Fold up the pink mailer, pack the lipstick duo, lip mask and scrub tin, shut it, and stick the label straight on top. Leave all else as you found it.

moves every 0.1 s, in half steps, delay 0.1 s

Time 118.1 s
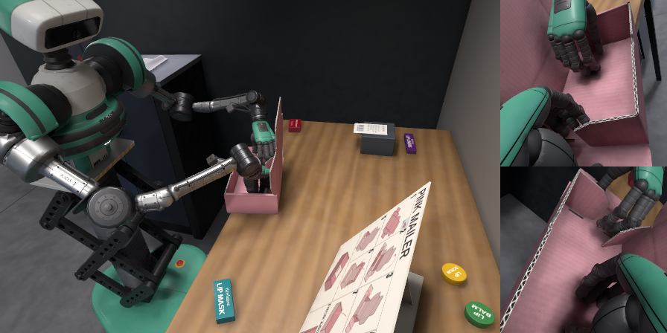C535 R491657439499600495530505595032t515523624i521570625m504571625r488571622l473572609e412614383 L494653483486598486468509594049t515484624i521421625m504419625r487421622l473419609e421623544

L507494563491452523500t499510502i500497501m500503501
Ri499517502 L489490563489464506500m500498502
L479490563482480488500
L475494560478498469500
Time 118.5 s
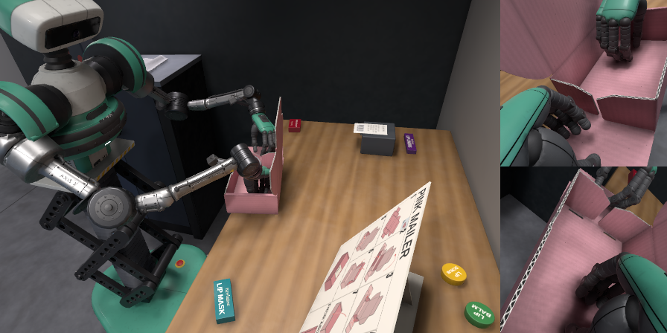C535 R491657439499600495530505595031t515523624i521570625m504569625r488571622l473572609e412614383 L495651495479594473439509579031t515473623i521428625m504426625r487424622l473422609e414624549

Rm500501500 L475498560475508456500
L475500560473512451500
Ri500516502 L477502561476514450500
Rm500501500 L479510559477514452500
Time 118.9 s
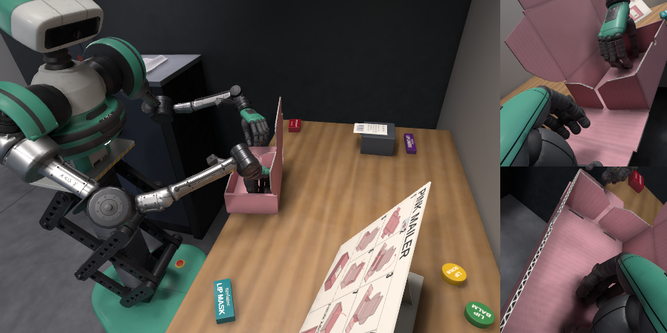C535 R491657439499600495530505595031t515523624i521570625m504569625r488571622l473572609e412614383 L490649509507589454449543575041t515481624i521425625m504425625r487424622l473422609e397628552

L483522550478512459500
L492548527485508472500
L504564503493504486500
L516550475
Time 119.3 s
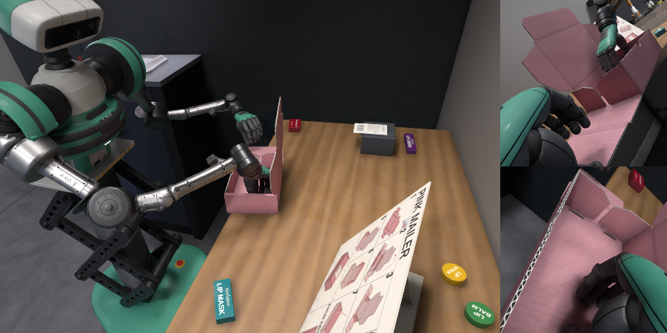C535 R491657439499600495530505595032t515523624i521570625m504570625r488571622l473572609e412614383 L486655517525578443468562571041t515482624i521425625m504425625r487424622l473422609e389632547

Ri501516502 L522526464
L518510473
hold
hold
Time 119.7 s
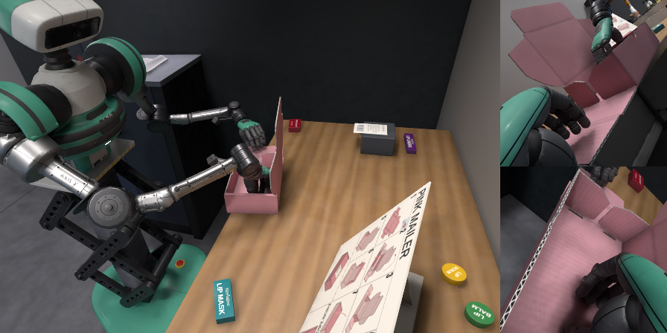C535 R491657439499600495530505595032t515523624i521570625m504570625r488571622l473572609e412614383 L489659512526577442469563571042t515482624i521425625m504425625r487424622l473422609e392633543

Ri500516502
Lt501499500
L504504499
L504506499
hold
L504506499
Lt500499500
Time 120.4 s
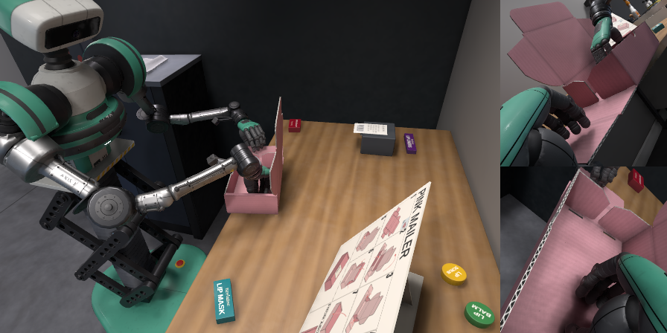C535 R491657439499600495530505595032t515523624i521570625m504570625r488571622l473572609e412614383 L489660512526578442469563571041t515482624i521425625m504425625r487424622l473422609e392634543

hold
L504492499502498500500t500502500i500497500m500497500r500497500l500498500
L508460493502488502500t500503500
L509432488503478505500t500503500
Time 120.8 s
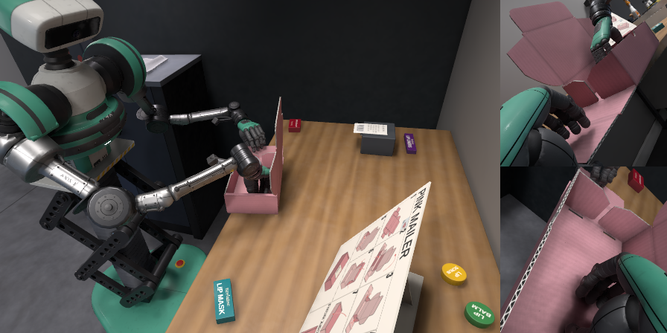C535 R491657439499600495530505595032t515523624i521570625m504570625r488571622l473572609e412614383 L489659512526578443468563571042t515482624i521425625m504424625r487424622l473422609e391634543

Ri499516502 L510420482503472507500t500502500
L509422477502468509500
L508428471500460510500
Ri500516502 L507434465498454512500t501499500
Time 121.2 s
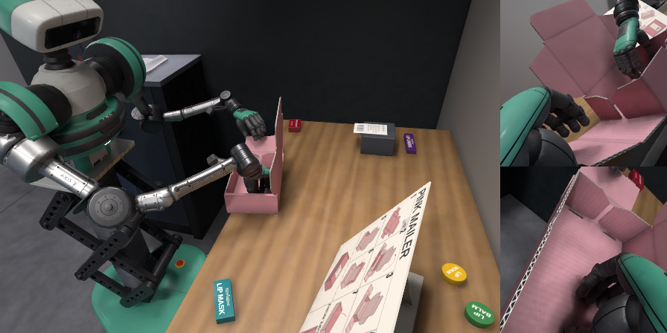C535 R491657439499600495530505595032t515523624i521570625m504570625r488571622l473572609e412614383 L490644509533580450453560565048t515486624i521422625m504422625r487422622l473420609e385633544

L507440457494452511500e468510475
L507444448494452511500t501498500e476518458
L504452444492450511500e485526436
L503458439492450511500e489530416
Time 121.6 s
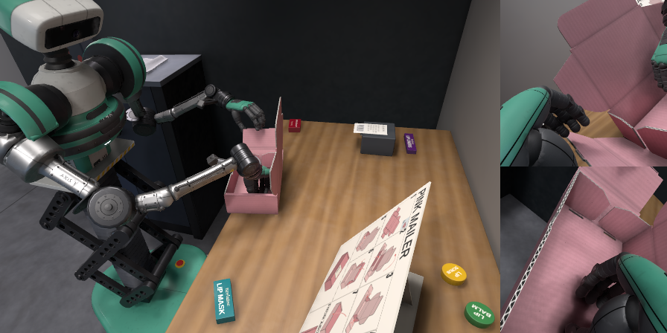C535 R491657439499600495530505595032t515523624i521570625m504570625r488571622l473572609e412614383 L491631501541582460430556544048t515486624i521422625m504422625r487422622l473420609e378635540

L499470436490450510500t501497500e492528412
L499480438490452508500e491518418
L497500446491458506500e482512429
L496520460493468505500e475504452
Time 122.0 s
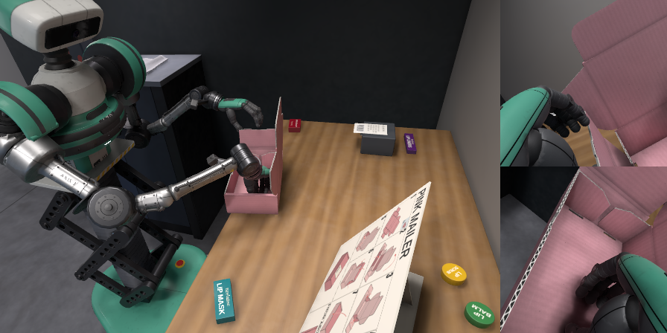C535 R491657439499600495530505595032t515523624i521570625m504570625r488571622l473572609e412614383 L490624490548582470416553512047t515484625i521422625m504422625r487422622l473420609e376640524

L492548478e467494503
L493558492e469488539
Ri500515502 L498544500e481490533
L504520499500500502500e495496513
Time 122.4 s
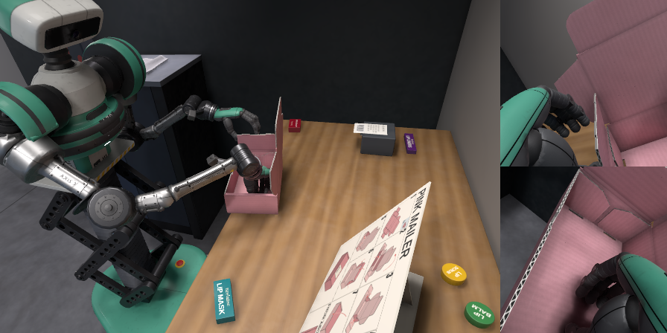C535 R491657439499600495530505595032t515523624i521570625m504570625r488571622l473572609e412614383 L488630485551582475415552499045t515482624i521422625m504422625r487422622l473420609e370639522

Lt501502500
hold
L504506501503504505500
L503510505507518516500t502502500e542492564
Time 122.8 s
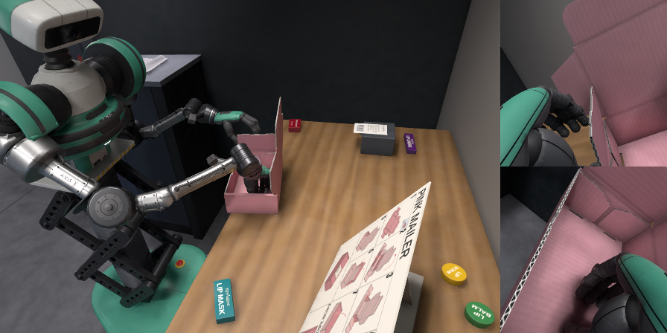C535 R491657439499600495530505595032t515523624i521570625m504570625r488571622l473572609e412614383 L488632485551583475415552498045t514482624i521422625m504422625r487422622l473420609e369639524

Ri501516502 L505512505513532525500t502503500e570484594
L508506502517538526500e587476594
L509500496520542523500e586470575
L508498489521544519500t499500500i501500500
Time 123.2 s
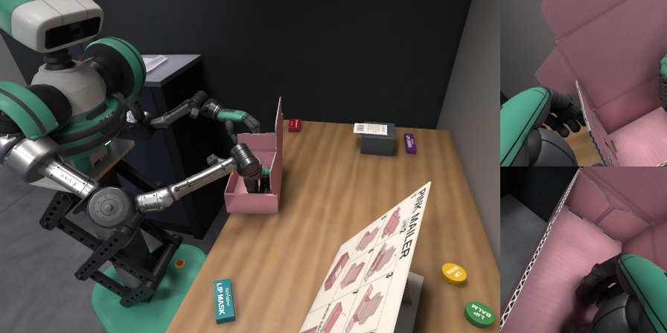C535 R491657439499600495530505595032t515523624i521570625m504570625r488571622l473572609e412614383 L487634485537589474410542515047t516484624i520422625m504422625r487422622l473420609e381636538

Ri500516502 L511500488520546512500t499499500
L511502486519546508500i501501500
L511506486518548504500
L512510484516550499500
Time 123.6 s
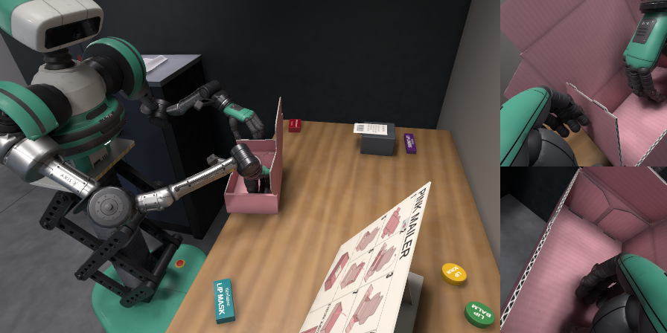C535 R491657439499600495530505595032t515523624i521570625m504570625r488571622l473572609e412613383 L487633483519596480418526551047t515484624i520422625m504422625r487422622l473420609e397629549

L513514486513550497500i502500500
Ri500516502 L513518486509550496500e538482506
L515522487505550495500
L517524487503550496500i501499501
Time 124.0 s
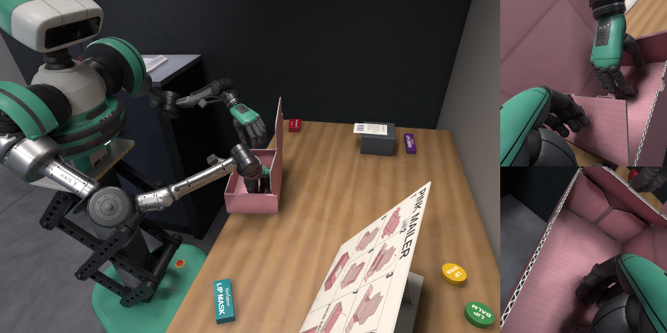C535 R491657439499600495530505595032t515523624i521570625m504570625r488571622l473572609e412613383 L489635481515598484442521579046t515484624i521423625m504422625r487422622l473420609e406623554

L519528490502550498500
L519530490500552500500
L522534492500552502500i500498500
L526536493501550506500i500498500
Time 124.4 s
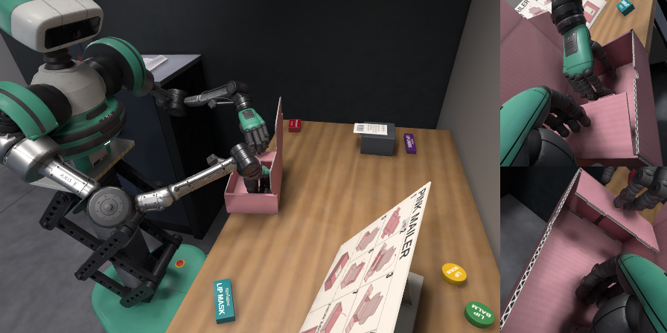C535 R491657439499600495530505595032t515523624i521570625m504570625r488571622l473572609e412614383 L491639478510598481474521594046t515484624i522424626m504422625r487422622l473420609e415621552

Ri500516502 L526538493501544506500i500498500
L524540495503536507500i499500500
L519542498509526504500
L513542499522514501500
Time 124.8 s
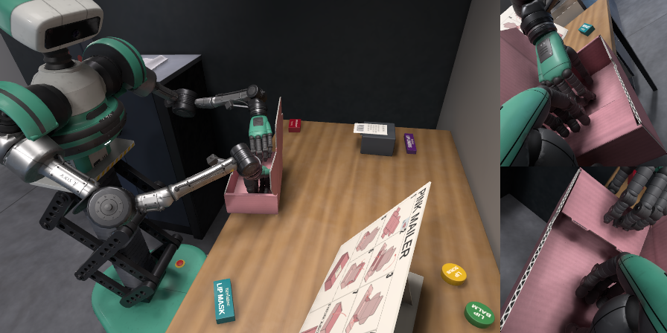C535 R491657439499600495530505595032t515523624i521570625m504570625r488571622l473572609e412614383 L495646477500598479505521598047t515484624i522422626m504422625r487422622l473420609e425619544

L508536500529504498500
L506522501521500498500
L506510501508498500500m500501500
Lm500502500
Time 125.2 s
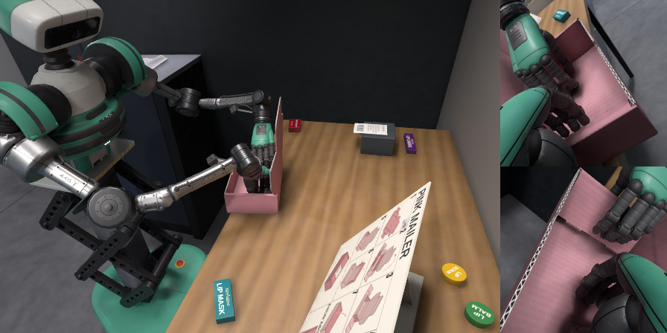C535 R491657439499600495530505595032t515523624i521570626m504570625r488571622l473572609e412614383 L496652477500600494511506599048t515484624i521422626m504421625r487422622l473420609e430618541

Li500501499
L506506501t500496500m499500500r500504500l500503500
L505508503504500501500t500495500i500501500m500499500r500505500l500504500
L507512504506502501500i500500501r500505500l500504500
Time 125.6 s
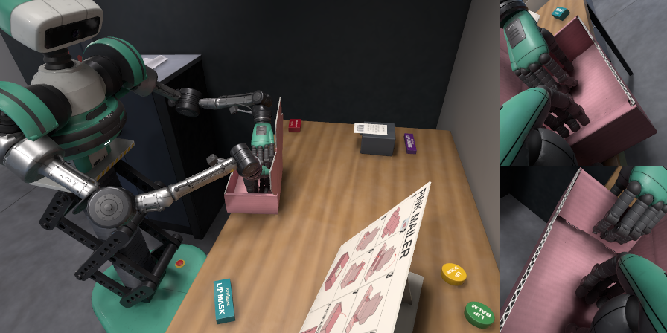C535 R491657439499600495530505595032t515523624i521570626m504570625r488571622l473572609e412614383 L496652477500600495511505599046t515482624i521422625m504421625r487423622l473422609e429618541

L507512504506502499500t500496500r500499500l500504500
L507514504506502499500t500497500r500499500l500504500
L505514505506502501500t500497500l500504500
L507514506506502501500t500497500l500505500
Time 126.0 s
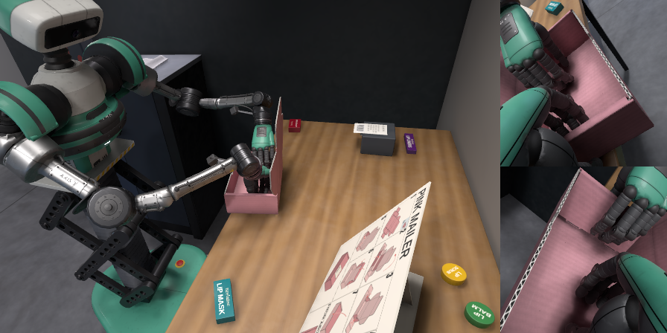C535 R491657439499600495530505595032t515523624i521570626m504570625r488571622l473572609e412614383 L496654478501600499512501599042t515478624i521421626m504421625r487423622l473427609e430617541

L507514506506502499500t500497500l500505500
L507514504506502499500t499497500l499500500
L507514504506502501500t499497500l500499500
Ri500515501 L507512506t500497500
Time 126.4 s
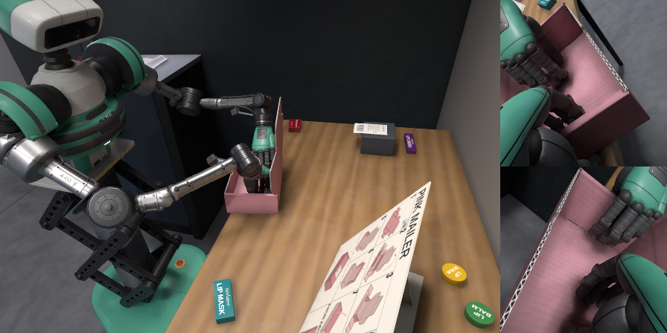C535 R491657439499600495530505595032t515523624i521570626m504570625r488571622l473572609e412614383 L496656479501600503513497599038t515475624i521421626m504421625r487423622l473430609e431617540

L507508508498500502500t500497500
L506504511491500502500t500497500
L507504514487500501500t500497500l499500500
Ri500514502 L509502516487500503500t500497500i500501499r500501500
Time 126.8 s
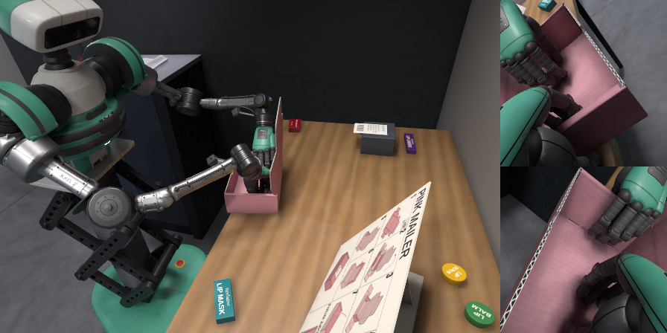C535 R491657438499600495530505595032t515523624i521571625m504570625r488571622l473572609e412614383 L497656480500600500515500599035t515470624i521420626m504420625r487422622l473427609e431617541

L507500516487498503500l500501500
L507500516487498503500t500498500i500501500m500501500r500501499l500501500
L509500516487498501500t500498500i500501500m500501500l500501500
L509498516487498501500i500501500m500501500r500501499l501500500
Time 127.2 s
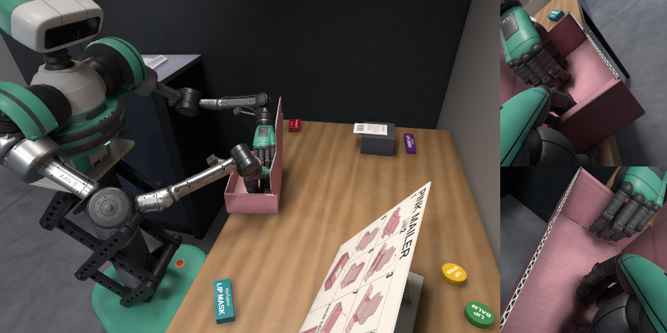C535 R491657438499600495530505595032t515523624i521571625m504570625r488571622l473572609e412614383 L497656481499600492515508599034t515468624i521419625m504419626r487420622l472424609e429618542

Ri500513503 Lt500498500i500500499m500501499r500501500
Lt500498500r501500500l500501500
Li500501500m500501499l500501500
L507502508t500498500i500501500r500501500l500501500
Lm500501500r500501500l500501500
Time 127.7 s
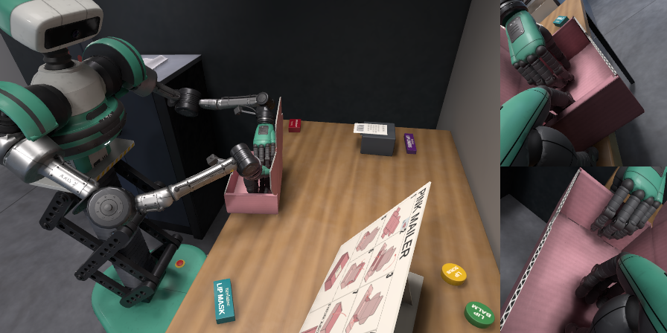C535 R491657439499600496530505595032t515523624i521570626m504570625r488571622l473572609e412613383 L497656482498599487515514598034t515465624i521416625m504416625r488417622l472420609e428618542

Lt499498500i500501500m500501500r500501500l500501500
Ri500514501 Lm500501500r501500500
Lt500498500m500500499
Lt500498500i500501500m500501500
Lt500498500m500501500r500500499
Lt500498500m500501500
Lt500498500
Lt500498500
Lt500498500m500501500r500500501
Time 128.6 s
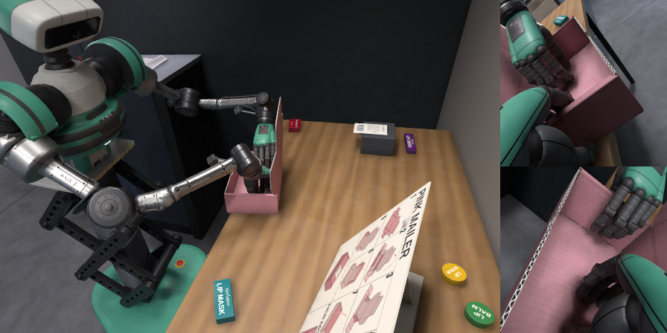C535 R491657439499600495530505595032t515523624i521570625m504570625r488571622l473572609e412614383 L497656483498599487514514598031t515460624i521414625m504414625r488414621l472418609e428618542

Lt500498500
Lt500497499i500503500r500501500l500499500
Lt501486494i500509500m500505499r500502500
Lt503475488i499517499m500508499r500504500l500501500
Lt504471483i499521498m500511498r500505500
Lt504475485r500505500
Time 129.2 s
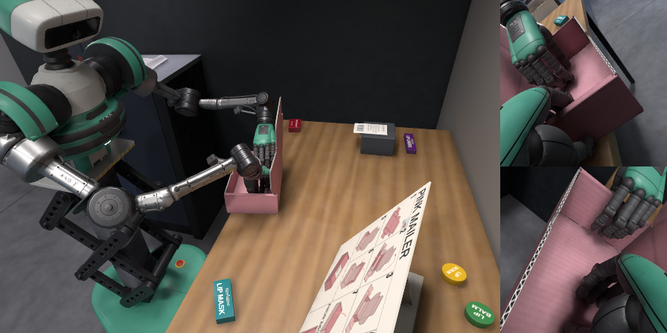C535 R491657439499600495530505595032t515523624i521570625m504570625r488571622l473572609e412614383 L497656483498599486514514598022t516452622i521415625m504414625r488415622l472417609e428618542

Lt504475485i500521497m500511498r500505499l500502501
Ri499514502 Lr500505499l500503501
Lt504475486r500505500l500504500
Lt504475486r500505500l500501500
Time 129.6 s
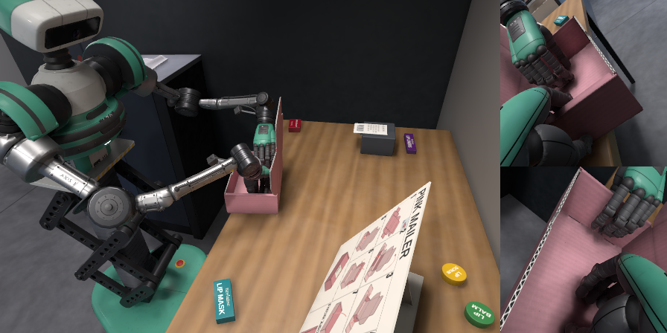C535 R491657439499600495530505595032t515523624i521570625m504570625r488571622l473572609e412614383 L497656483499599486514514598015t516449621i521419625m504418625r488418621l472419609e428618543

hold
Ri500514502 Lt504474485i499517497m500507499r500505500l500502500
hold
hold
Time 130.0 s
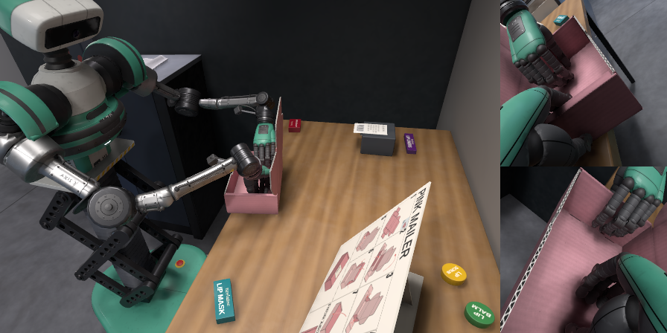C535 R491657439499600495530505595031t515523624i521570625m504570625r488571622l473572609e412614383 L497656483499599486514514598011t516448621i521422625m504421624r488421621l472420609e428618543

Lt503474485r500504499l500503500
Li500515498r500504499
Lt503473485l500502500
Ll500501500
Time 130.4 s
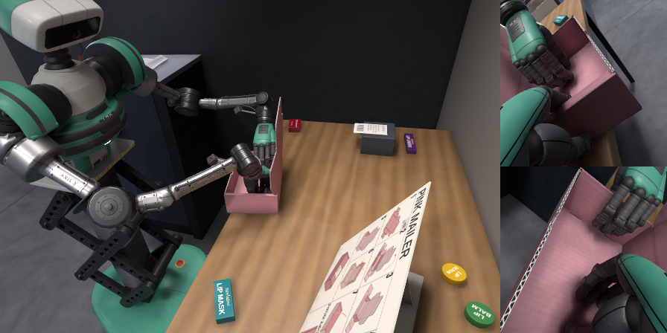C535 R491657439499600495530505595031t515523624i521570625m504570625r488571622l473572609e412614383 L497656484499599487514513598008t516447622i521424625m504423624r488423621l472422609e428618543

Lr500503500
Ri501515502 Lt504474484
Rm499500501 Lr500503500
Lr500503500
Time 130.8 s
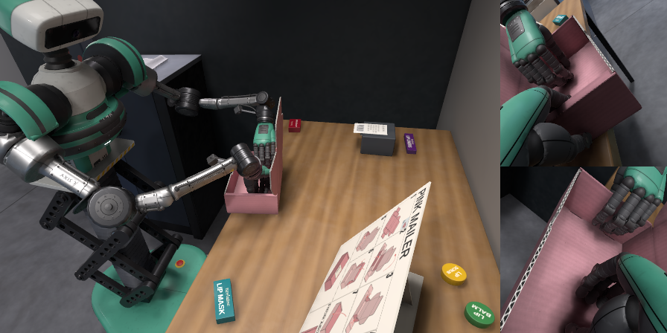C535 R491657439499600495530505595031t515523624i521570625m504570625r488571622l473572609e412614383 L497656484499599487515513598006t516446622i521426625m504424624r488424621l472422609e428618543

L504504489504498501500
L502506482510498500500r500502500
Rm500501500 L501508476512498501500t503474484m500502500r500501500
L499510473512498501500i499511497r500499500
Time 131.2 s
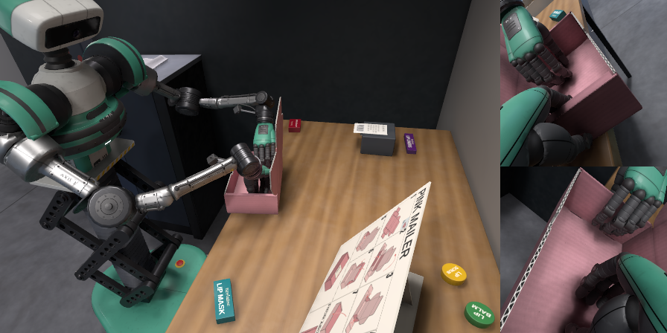C535 R491657439499600495530505595031t515523624i521569625m503569625r488571622l473572609e412614383 L497655483500600492514508599006t516447622i521427625m504425624r488425621l473423609e429618543

Rm500502501 L499510475i499512497m500503499r500501500l500499500
Rm500502501 Lt504472483
Ri501519503m500503501
L501510484r500499500
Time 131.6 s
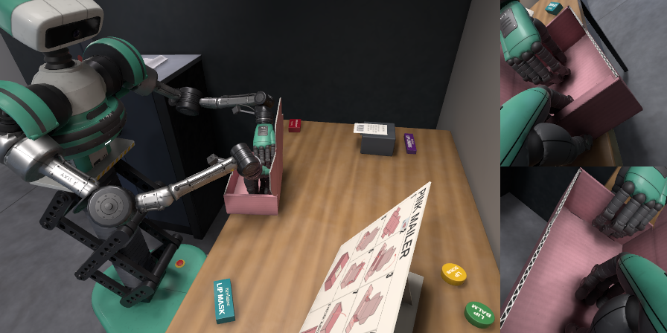C535 R491657439499600495530506595029t515523624i521567625m504568625r488571622l473572609e412613383 L497655482500600496513503599006t515448623i521428624m504427623r488426622l473422609e430617542

Ri501520503m500504501 L501510486494502501500l500501500
L502508488489502502500
Ri501521502 L502506490485500503500r500501500
Ri501522502m501503501 L502504490485500503500r500502500
Lr500501500l500499500
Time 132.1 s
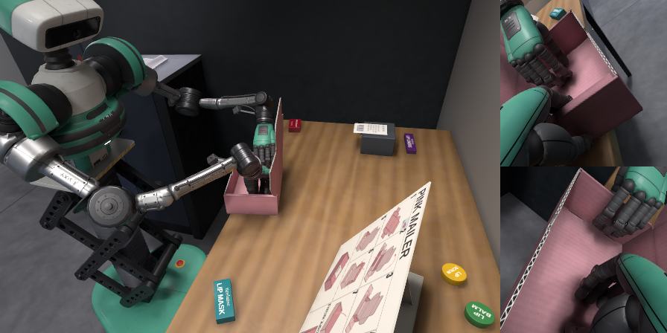C535 R491657439499600495530506595030t515523624i521567625m504570625r488571622l473572609e412613383 L497655482500600491513509599005t515448622i521429624m504427623r488425622l473423609e429618542

Ri500523502 Li500509498r500498500
Rm500502501 Ll500501500
Ri500524501 Lr500499500
Lr500503499
Ri500525501m500501501
Lr500502500
Lr500499501
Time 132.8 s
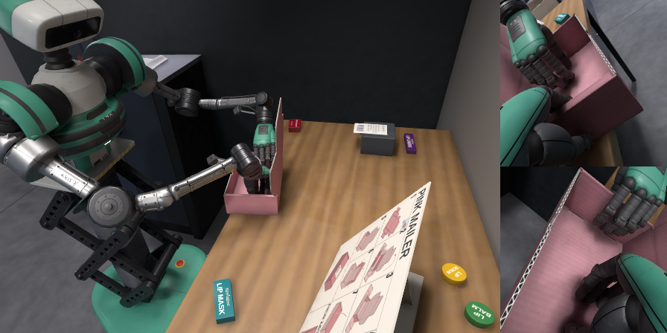C535 R491657438499600495530506595031t515523624i521568625m504571625r488571622l473572609e412613383 L497655482499599487513513598004t515448622i521429624m504427623r488426621l473422609e428618542

Ri501525502
Ri501526502m500500502 Lr500497500
L502504488497500504500r500498500
Rm499500502 L502504490r500500499
L501504494496500501500r500504499
Ri501527501 L503504496496500501500
Rm499499501 L502504498r500502500
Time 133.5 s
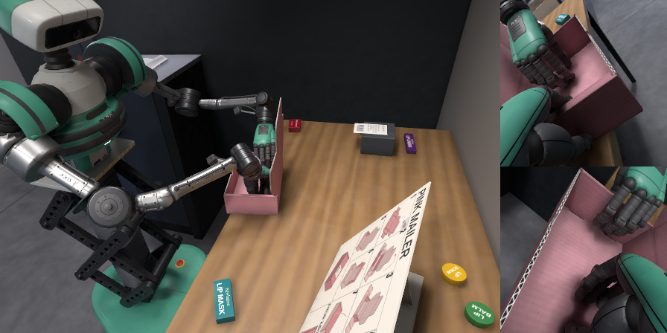C535 R491657438499600495530505595031t515523624i521568625m504571625r488571622l473572609e412613383 L497655482499599486513514598004t515448622i521429624m504427623r488426621l473422609e428618542

Ri501528500 Lt504473484r500499501
L503504496498500502500
Ri501528500 Li500511497
Rm500499501 Lr500499500
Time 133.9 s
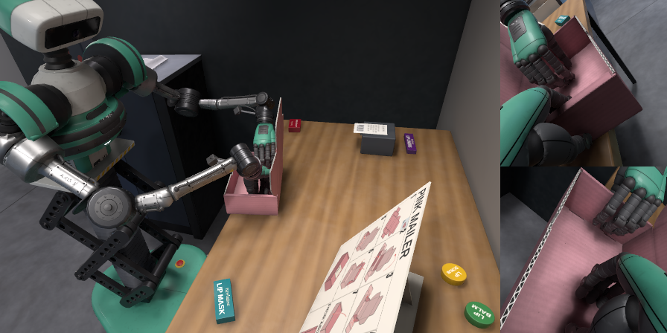C535 R491657438499600495530505595032t515523624i521569625m504571625r488571622l473572609e412614383 L497656483499599486513514598004t515447622i521429624m504427623r487426621l472422609e428618542

hold
hold
L502504492504500501500t502486493i500506499m500501500l500501500
Ri500523501 L502506488510500500500t500501500i500501500m500501500r500501500l499500500
Ri500522501 L501508484515498499500i500499500m500499500r500499500l500499500
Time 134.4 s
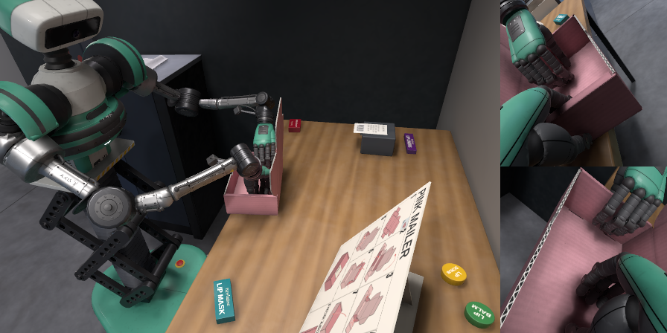C535 R491657438499600495530505595033t515523624i521572625m504570625r488571622l473572609e412614383 L497656483499599487514513598005t515447622i521428624m504427623r487425622l472422609e428618542

L500510482516498499500t500501500i500498500m500498500r500498500l500497500
Ri500521501 L502512482518500500500t500499499i500497500m500496500r500497500l500497500
Ri500520501m501500501 L501512484516502499500t501498498i500496500m500496500r500497500l500497500
L502510488510500500500i500498500m500499500r500499500l500499500
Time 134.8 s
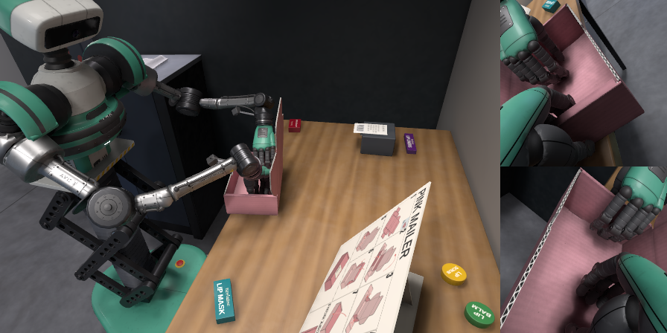C535 R491657438499600495530505595033t515523624i521572625m504570626r488571622l473572609e412614383 L497656481500600499513501599015t514455624i521427624m504425623r487423622l472419609e430617541

Ri500519502 L502508492504500501500t501493497i500501500m500501500r500501500l500501500
Lt501491497i500503500m500503500r500503500l500503500
Ri500518502m500501501 Lt501490497i500504500m500504500r500504500l500504500
Rm500502500 Lt501489496i500504500m500504500r500504500l500504500
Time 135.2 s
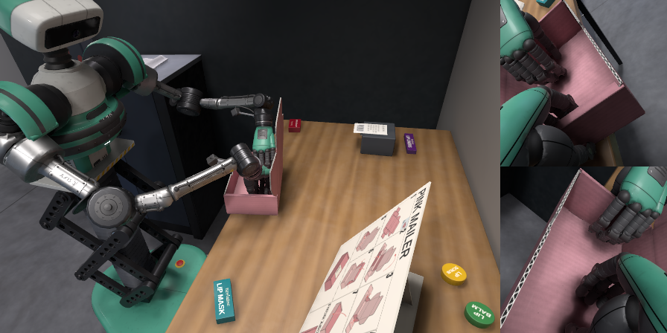C535 R491657438499600495530505595032t515523624i521571626m504569626r488571622l473572609e412613383 L497656480501600503513496599017t515458624i521427624m504425623r487424622l472420609e431617541

Ri500518501 Lt501488496i500505500m500504500r500504500l500504500
Rm500502500 Lt501487495i500505500m500504500r500504500l500504500
Lt501486495i500505500m500505500r500504500l500504500
Ri500518501 L501504494t502482494i500506500m500507500r500506500l500506500
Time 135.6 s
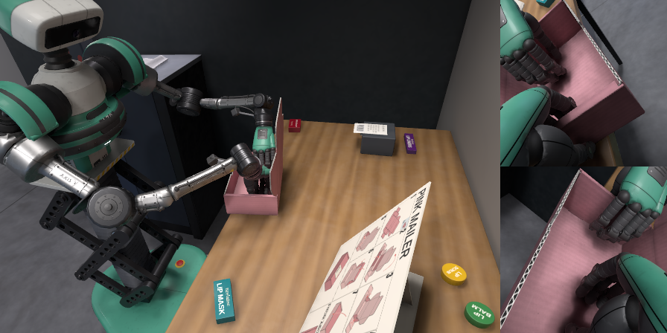C535 R491657438499600495530505595032t515523624i521571626m504570626r488571622l473572609e412613383 L497656480501600503513496599010t515457624i521433625m504430623r487429622l472426609e431617541

L499486496498502502500t501490495i500499500m500501500r500499500l500500501
L495464495495502503500t501501497i500496500m500498501r500498500l500499500
Ri501518502 L495438497493502503500t501511497i500495500m500496501
L498426502t501514497
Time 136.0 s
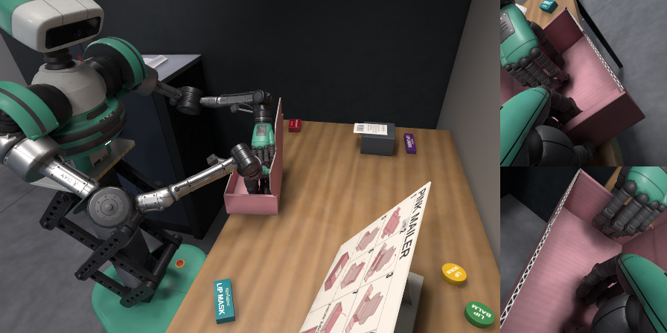C535 R491657439499600495530505595032t515523624i521571625m504570625r488571622l473572609e412614383 L496653480501600502514498599010t514458623i521433625m504433624r487430622l473427609e431616542

Ri501517502m499502500 L503434515t501514499i500499501
Rm499501500 L508452528t500510502
Ri500515501 L509480526t500506503
Rm500499500 L507506516
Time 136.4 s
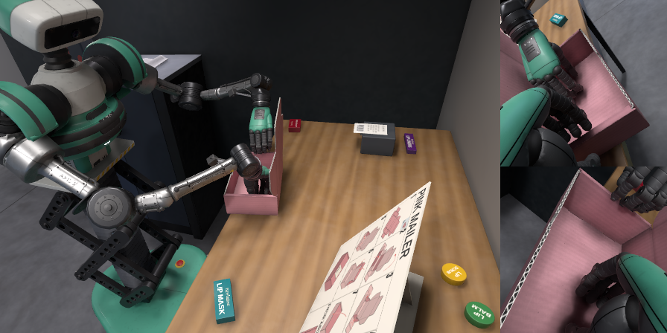C535 R491657438499600495530505595033t515523624i521571626m504571626r488571622l473572609e412613383 L495639483501600500514500599030t515475622i521430626m504430625r487429622l473427609e432613544

L507522506
Ri500515502m501499500 L505526503
L505528503m500500501
Ri501514502
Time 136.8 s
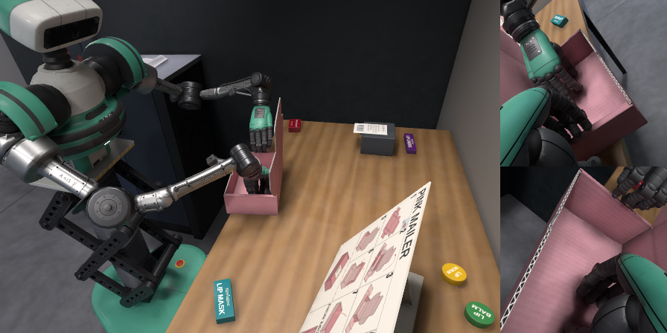C535 R491657438499600495530505595033t515523624i521572625m504570625r488571622l473572609e412613383 L495639484501600499514501599031t515476624i521430625m504431624r487429622l473427609e432613545

hold
Ri501513502
R497538495t500502500i501506502m500498500r500497500l500498500 L505524503t500503501i499497500m500496502r500498500l500498501
R497522495t500505500i500496500m500495500r500495500l500495500 L504506503498498502500m500495502
R498502498491502504500i500494500 L502486502491496502500t500502500i499496500m500494502r500498500l500499500
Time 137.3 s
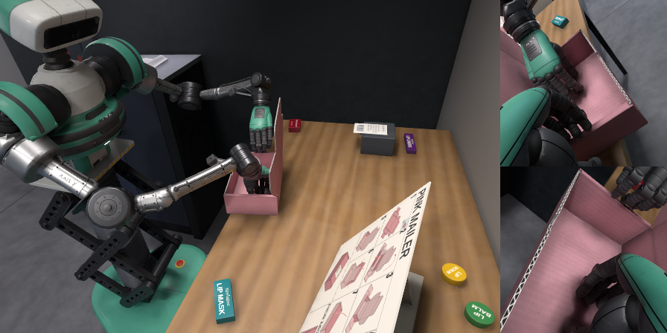C535 R491657438499600495530505595030t515524624i521571626m504569625r488569622l472571609e412614383 L495639484501600498514502599033t515478625i521430625m504431624r487428622l472426609e432613545

R498492512493510503500i501496499m500499499 L510474520481484502500
R495486532496522501500t501512497i500490498m500497499 L520472541472472498500i501500500m500499500
R495486552498532500500t502522493i500487496m500494498 L524480560466464497500m500501499
R495492560498536500500t502520493i500488497 L529488567464460497500m500502499
